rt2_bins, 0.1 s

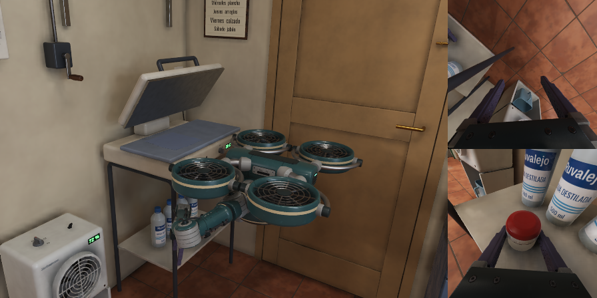R 440 -47 334, 62 59 -51, 69 -73 0, 61. L 253 264 513, 17 -2 -98, -75 65 -14, 80. Camera -557 1278 1456, 48 -81 -33, -86 -52 3

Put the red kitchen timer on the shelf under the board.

0 128 128 128 128 128 128 0 128 128 128 128 128 128 0
